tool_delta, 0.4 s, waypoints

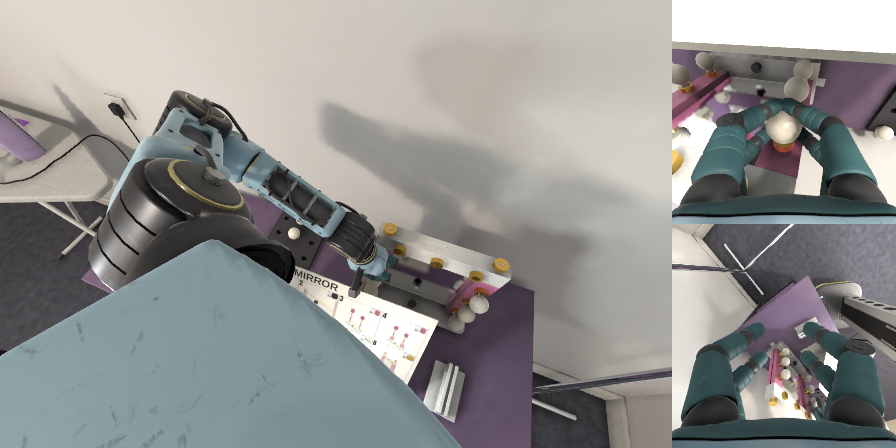R 483 420 -25, 0 100 -1, -84 -1 -54, 39, tips 18 -27 131, 19 28 131, -19 27 131, -19 -27 131. L 98 644 298, 33 93 14, -89 26 38, 0, tips 19 4 130, 19 -8 130, -19 -20 131, -19 20 131. Base. Head 52 56. Camera 1603, 0 83 56, 100 0 0

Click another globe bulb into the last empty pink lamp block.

R500501500500500500499t500500500i500500500m500500500r500500500 L500500499500500500541t499527501i500478500m500491500r500509500 B500500500 E499500
